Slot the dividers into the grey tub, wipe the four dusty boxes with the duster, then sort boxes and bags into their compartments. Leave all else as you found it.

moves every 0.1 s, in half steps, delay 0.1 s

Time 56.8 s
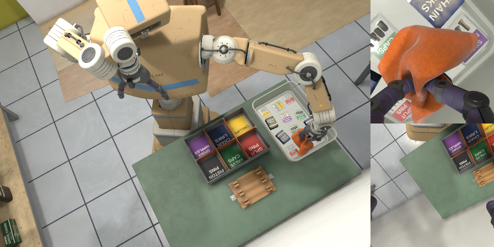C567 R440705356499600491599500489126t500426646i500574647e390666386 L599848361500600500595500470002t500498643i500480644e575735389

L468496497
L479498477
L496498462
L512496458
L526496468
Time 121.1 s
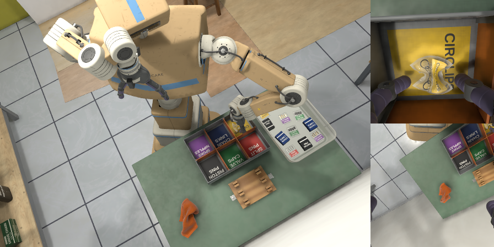C567 R440705356499600491599500489126t500426646i500574647e390666386 L519851384500600500546501411052t500535646i500466647e566749375

L498468501
L498464501
L498476501
L499488502
hold
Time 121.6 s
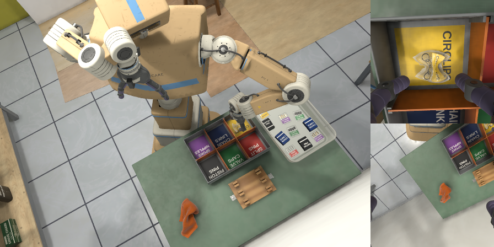C567 R440705356499600491599500489126t500426646i500574647e390666386 L518845384500600500546500411054t500535646i500465647e567745375

hold
L498470499521500512500t500506500i500494500
L507440498540500522500t500513500i500487500
L544424498536498519500
L585432501518498509500
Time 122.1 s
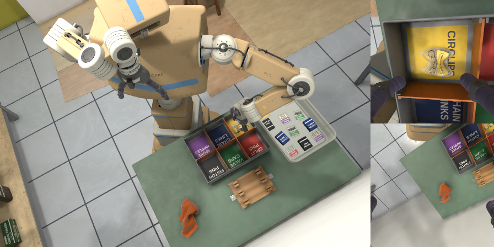C567 R440705355499600491599500489126t500426646i500574647e390666386 L520838384491598517545519413070t500544646i500457647e570739377

L619454507493498496500
L628484509473498484500
L616524508468498481500e509470615
L590556505475498485500
L555570503486500490500
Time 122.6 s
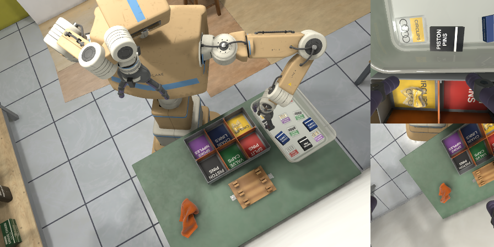C567 R440705356499600490599500489126t500426646i500574647e390666386 L548834384497600505548506413079t500548646i500453647e578726407

L525564501493500494500e500514456
L506538502
hold
hold
hold
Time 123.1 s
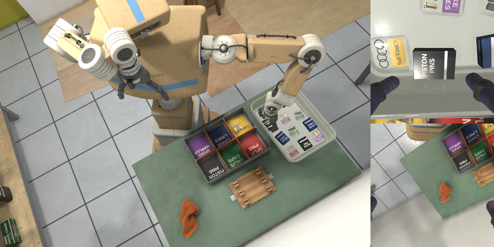C567 R440705355499600491599500489126t500426646i500574647e390666386 L554846383500600501549501413079t500548646i500453647e578728402

L504514501500506500500t500495500i500505500
L511530499498508499500
L508534500498506499500
L504528501t500496500i500504500
L498516501500502500500t500498500i500505500
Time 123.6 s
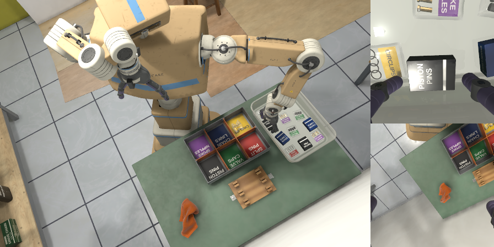C567 R440705355499600491599500489126t500426646i500574647e390666386 L555852383500600500545500411070t500543646i500457647e577730399

L497502503t500498500i500502500
Lt500496499i500507499
Lt500499500i500499500
hold
Lt500502500i500497500
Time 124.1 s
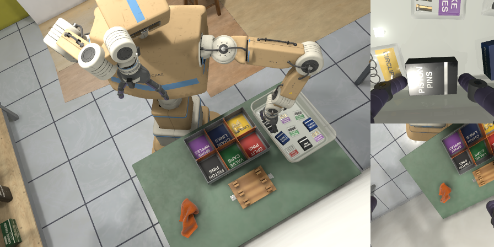C567 R440705356499600490599500489126t500426646i500574647e390666386 L555853383500600500544500410062t500540646i500462646e577732397

hold
Lt500495500i500505500
L499500502t500495500
Lt500495500i500505500
L498500501t500495500i500505500
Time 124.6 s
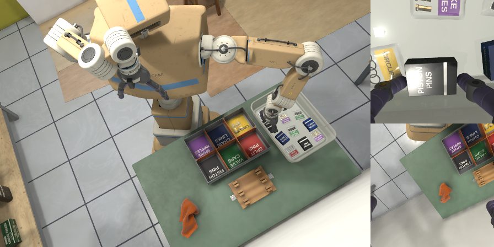C567 R440705356499600491599500489126t500426646i500574647e390666386 L555853383500600500544500410057t500537646i500463647e577732397

Lt500497500
Lt500492499i500512498
L499488504t500488497i500519496
L499462502t500486497i500520496
L496428501i500520496
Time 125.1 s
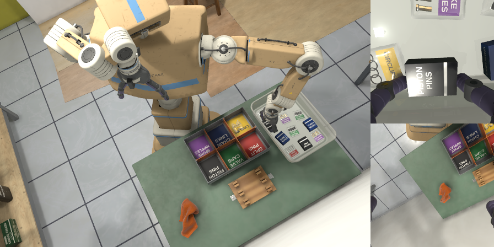C567 R440705355499600491599500489126t500426646i500574647e390666386 L556852383500600500544500410053t500534646i500465646e577732397

L490396497
L477384487500504500500
L443404461502516501500
L410440435504530501500
L389476416504536501500
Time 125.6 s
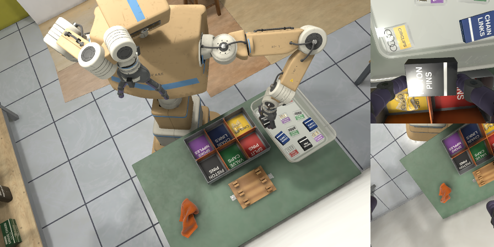C567 R440705356499600490599500489126t500426646i500574647e390666386 L548829378500600500538500407052t500534646i500465646e578723409

L380496412501536502500
L376504411500538500500
L380504416498540499500
L378504417498540499500e407526353
L376504417498538499500e391504363
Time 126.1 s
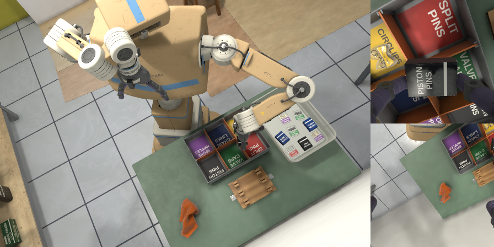C567 R440705355499600491599500489126t500426646i500574647e390666386 L518829356499600501505501400052t500534646i500465646e567737371

L381504414498538499500e383494384
L388512420498538499500
L403536431498534499500
L427558450498524501500
L456574471498514501500
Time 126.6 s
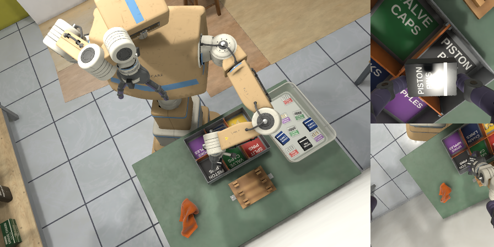C567 R440705355499600490599500489126t500426646i500574647e390666386 L490835336501600501473501404052t500534646i500465646e538739344

L480576490
L494562500
L499546502
L499528502
L499516504
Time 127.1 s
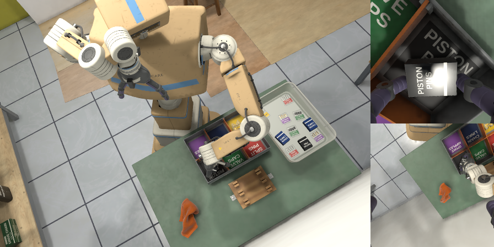C567 R440705356499600490599500489126t500426646i500574647e390666386 L486851333500600500470500405052t500534646i500465647e529750343

L499506504
hold
hold
hold
L499494502t500491499i500513498
L499488502t500498500i500503500
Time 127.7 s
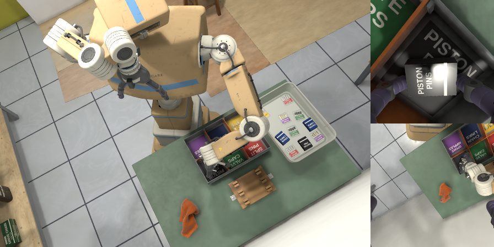C567 R440705356499600491599500489126t500426646i500574647e390666386 L486853333500600500470500405052t500534646i500465646e529752344

L498468501t500502500i500499500
L499444502t500503500i500497500
L512414508t500506500i500494500
L531398517502496501500t500513500i500488500
L566416531502480501500t500511500
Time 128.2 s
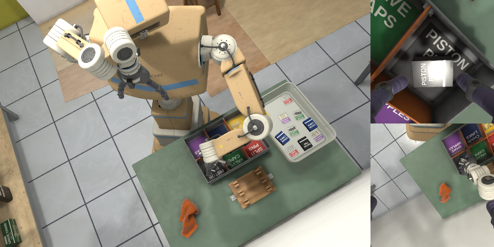C567 R440705355499600491599500489126t500426646i500574647e390666386 L487843333500600499470499405060t500538646i500462647e532746343

L598448542502464499500t500506500
L617474550502456499500
L622488553501456498500
L624494554500458500500
L622494553500460500500
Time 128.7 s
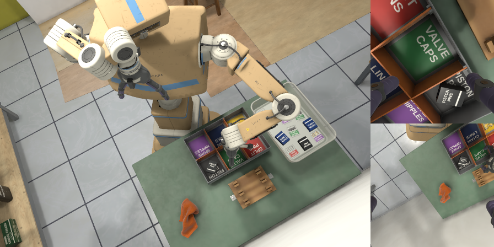C567 R440705356499600491599500489126t500426646i500574647e390666386 L512830343500600500498500400080t500548646i500452647e557737357

L622494553502460499500
L624494554502460499500
L625494552501460498500
L625494552500458500500
L623502552500454500500
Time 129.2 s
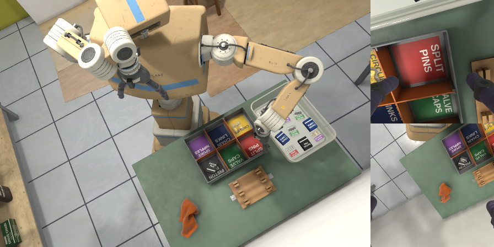C567 R440705356499600491599500489126t500426646i500574647e390666386 L544830355500600500534500406080t500548646i500452647e575730388

L611514548501454498500
L587540537499470498500
L561564526
L530570513
L509558507
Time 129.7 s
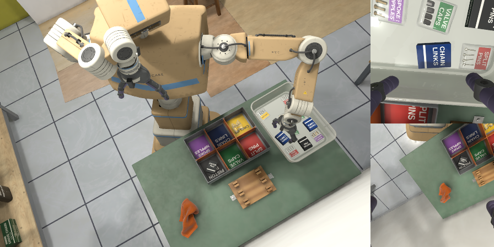C567 R440705356499600490599500489126t500426646i500574647e390666386 L570838365500600500560500420080t500548646i500452647e578727401

L499532504
hold
L497498503
L497496503500498500500
hold
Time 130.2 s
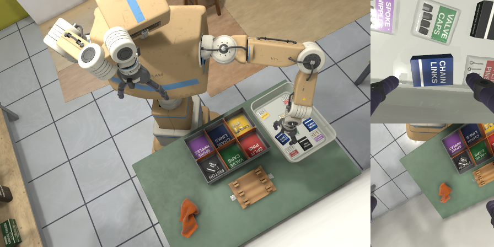C567 R440705356499600491599500489126t500426646i500574647e390666386 L571846366500600500560500420080t500548646i500452647e577730397

hold
hold
hold
L498512499t500488500i500511500
L501526498
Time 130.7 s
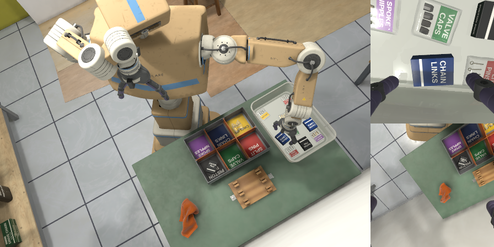C567 R440705356499600491599500489126t500426646i500574647e390666386 L571846366500600500560500420079t500548646i500452647e577730397

L500532500t500490500i500511500
L499528502t500499500i500502500
L498518501t500495499i500508499
Lt500495500i500505500
Lt500499500i500501500
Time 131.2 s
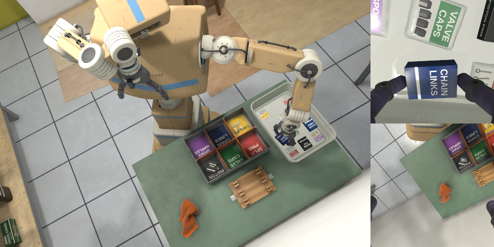C567 R440705355499600491599500489126t500426646i500574647e390666386 L571854365500600500560500420055t500536646i500464647e576734392

L497492503t500496499i500507499
L497472503t500491498i500514497
L498444501t500487497i500519496
L493410502
L480390503500502500500t500486497i500519496e507462564
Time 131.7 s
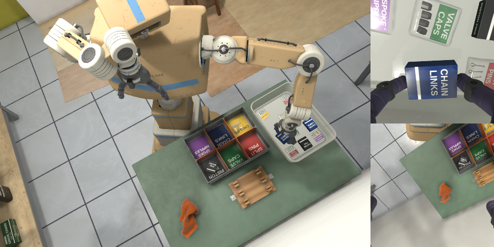C567 R440705355499600491599500489126t500426646i500574647e390666386 L571846365500600500560500420053t500535646i500465646e577731395

L446398506504516501500e502478544
L410420508510532503500e498494508
L385458509512544503500e497510458
L369488508513550504500
L359502512515552504500
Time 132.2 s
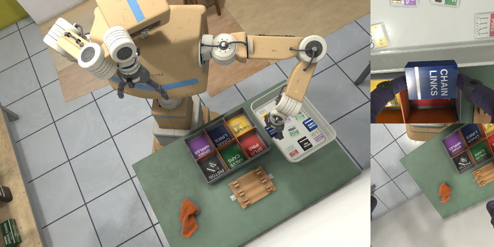C567 R440705356499600491599500489126t500426646i500574647e390666386 L553828367500600505540505409052t500534646i500465646e578726401

L357504511513552504500
L359506512513550504500e443546357
L359506512513550504500e415540345
L366508512513554504500e383526342
L370518511513558504500e364526357
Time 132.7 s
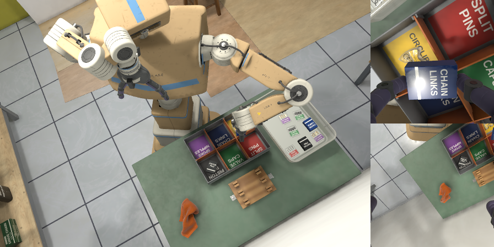C567 R440705356499600490599500489126t500426646i500574647e390666386 L517830370502599517496517401052t500534646i500465646e565737368

L395540510501542504500e384542411
L422560511488522507500e423558464
L457570511479508507500e469570506
L481570507477502506500
L495558505477500506500
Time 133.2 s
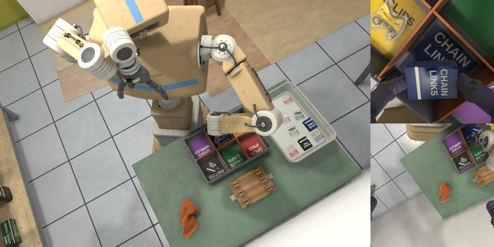C567 R440705356499600490599500489126t500426646i500574647e390666386 L497844372503599511470511405052t500534646i500465646e540749348

L499542502482498505500
L501528502489498503500
L501516502
hold
L499500502
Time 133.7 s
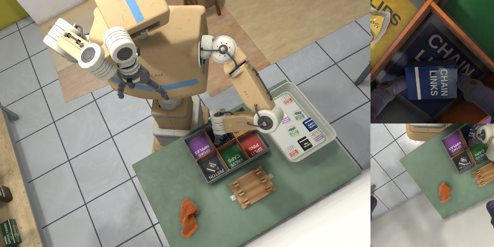C567 R440705356499600491599500489126t500426646i500574647e390666386 L497853372500600500470500405052t500534646i500465646e542758354

hold
hold
L498494501t500490498i500515497
L498490501t500497500i500505500
L496468501507500498500t500501500i500499500
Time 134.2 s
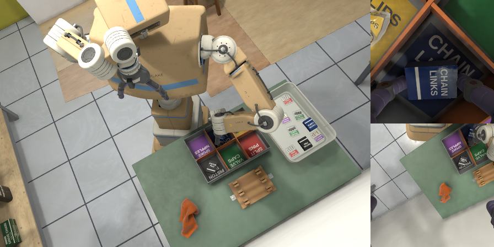C567 R440705356499600491599500489126t500426646i500574647e390666386 L497853372500600500470500405053t500534646i500465646e543758354

L498440499518500497500t500503500i500497500
L514410496527500493500t500504500i500496500
L535398493531494492500t500504500e520402474
L560416492523466492500e554404507
L579448491511434491500
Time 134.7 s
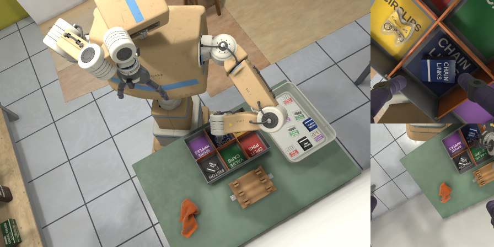C567 R440705355499600491599500489126t500426646i500574647e390666386 L502835371504598518474518405062t500539646i500461647e544745349

L605476490501414490500
L627488486494406490500
L639492486493406490500
L635494484493408490500
L640494484493406488500
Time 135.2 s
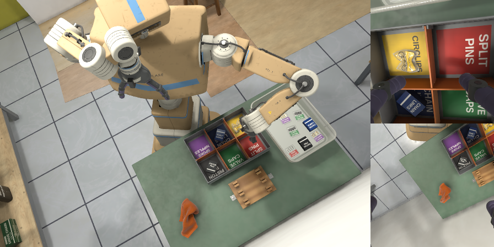C567 R440705356499600490599500489126t500426646i500574647e390666386 L532830367496598517548517414063t500540646i500461647e569732374

L640494484493406488500
L640494484493406490500
L637494487493408490500
L637494485493408488500
L631494485493408488500
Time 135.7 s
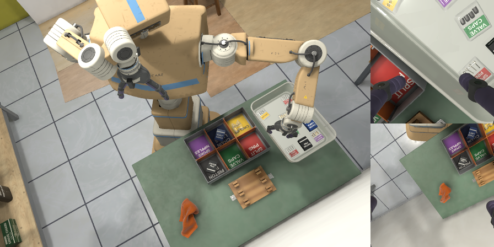C567 R440705356499600491599500489126t500426646i500574647e390666386 L568830362494600508598507479063t500540646i500461647e577728398

L614500487491406487500
L590512490493410488500
L573540492496442491500
L557564491497478495500
L535570495
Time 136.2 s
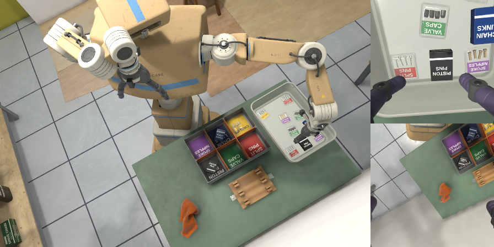C567 R440705356499600490599500489126t500426646i500574647e390666386 L594835358499600501589500545063t500540646i500461647e577728397

L511560499
L498538501
hold
hold
hold
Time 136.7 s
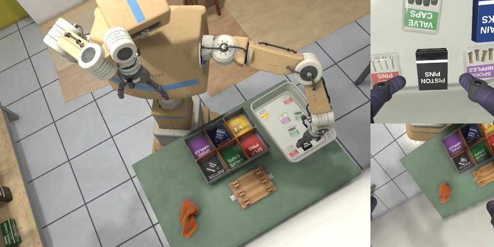C567 R440705356499600491599500489126t500426646i500574647e389666386 L597846357500600500589500545063t500540646i500461647e575734388

hold
hold
hold
hold
hold
L497510503t500488500i500512500
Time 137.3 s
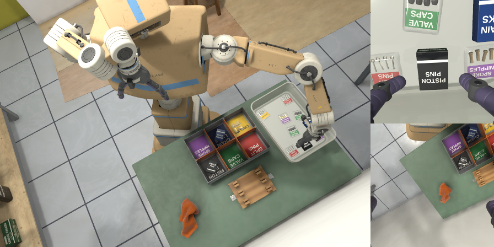C567 R440705356499600491599500489126t500426646i500574647e390666386 L597846357500600500589500545063t500540646i500461647e575734388

L497522503
L497530503t500488500i500512500
L499528504t500498499i500504499
L499516504t500494499i500510498
L498506501t500493498i500510497
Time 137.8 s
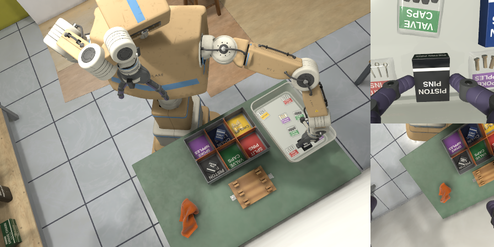C567 R440705355499600491599500489126t500426646i500574647e390666386 L597853357500600500589500545040t500528646i500472647e573737385

Lt500492499i500510498
L498492501t500492498i500512497
L498470501t500491498i500513497
L497442503t500490497i500515496
L491406502t500489497i500516496
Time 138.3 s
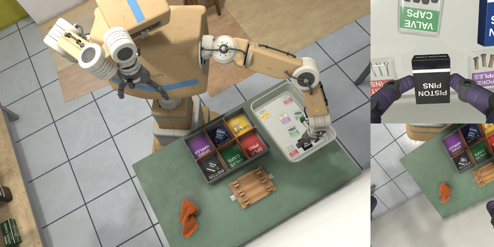C567 R440705355499600491599500489126t500426646i500574647e390666386 L597850357500600500589500545037t500527646i500473646e573737385

L477386500t500488497i500517495
L443396490501510502500
L405420481501520502500
L381456472502526501500
L368484469500526500500
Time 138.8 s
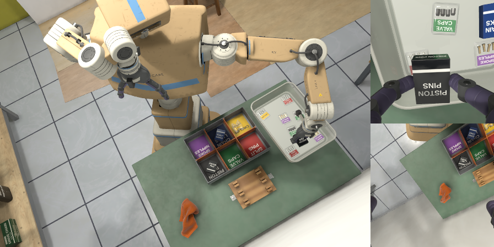C567 R440705356499600491599500489126t500426646i500574647e389666386 L583828355500600500593500537037t500526646i500473646e577727399

L361500469500528500500
L361504471501528502500
L361502471501528502500
L361502471499528502500e470514406
L361502471499528502500
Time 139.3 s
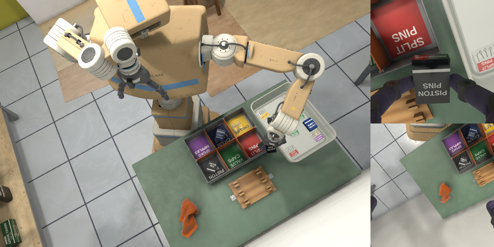C567 R440705355499600491599500489126t500426646i500574647e390666386 L548828347500600500599500513037t500526646i500473646e575730387

L364500467499526502500
L359502470502528501500
L361502471500528500500e415516389
L361500471499528502500e402514397
L363502469499526502500e395516410
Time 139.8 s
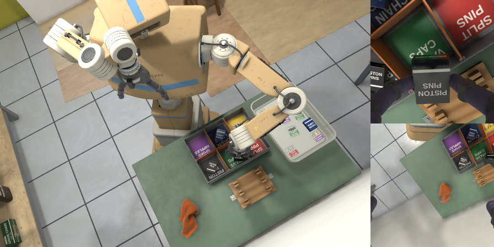C567 R440705355499600491599500489126t500426646i500574647e390666386 L513830339501600500599499489037t500526646i500473646e558734359

L372514474499526502500e390522425
L388528477500524500500
L423550484500516500500
L460564493
L487560501498502501500
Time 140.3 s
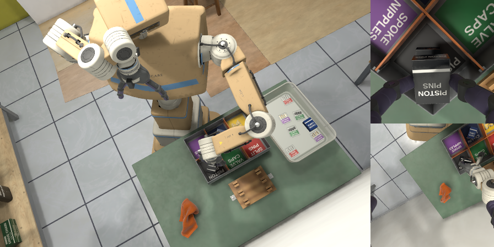C567 R440705355499600490599500489126t500426646i500574647e390666386 L486838333501600501596500470037t500526646i500473646e532740341

L499546502
L501528502
L499516502
L498506501
hold
